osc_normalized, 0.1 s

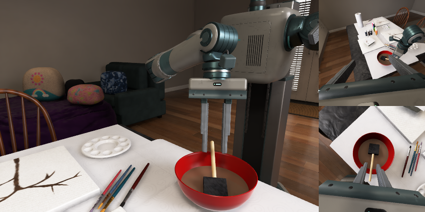R 625 186 94, 17 13 -98, 61 -79 0, 34. L 521 393 345, 76 -23 -61, -27 -96 2, 128. Camera 1027 439 327, -64 -72 -27, -74 67 -2

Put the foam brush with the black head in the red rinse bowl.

[-0.055, -0.042, 0.119, 0.060, -0.072, -0.007, 0.12, 0.000, 0.000, 0.000, 0.000, 0.000, 0.000, -1.00]
